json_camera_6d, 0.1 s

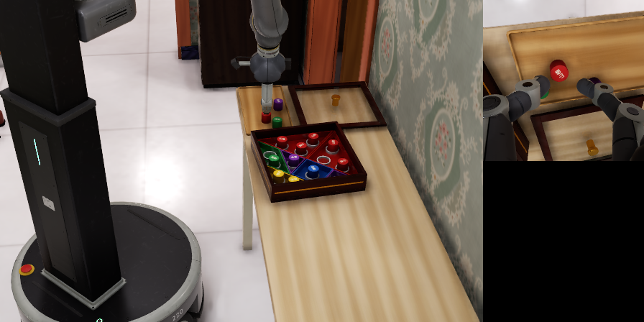R 75 -177 1991, 1 70 71, 5 -71 70, 34, tips 0 -30 176, 30 124 157, 0 28 178, -30 124 157. Base. Camera 1814, 0 -80 -60
{"arm": {"position": [0.075, -0.177, 1.991], "rotation": [-0.999, -0.030, 0.038, 0.048, -0.713, 0.699], "gripper": 0.034, "thumb": [0.000, -0.030, 0.176], "index": [0.030, 0.124, 0.157], "middle": [0.000, 0.028, 0.178], "ring": [-0.030, 0.124, 0.157]}, "base": [0.000, 0.000, 0.000]}

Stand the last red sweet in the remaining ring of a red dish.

{"arm": {"position": [0.075, -0.174, 1.993], "rotation": [-0.999, -0.031, 0.039, 0.050, -0.714, 0.698], "gripper": 0.034, "thumb": [0.000, -0.029, 0.176], "index": [0.030, 0.125, 0.157], "middle": [0.000, 0.027, 0.178], "ring": [-0.030, 0.124, 0.157]}, "base": [0.000, 0.000, 0.000]}
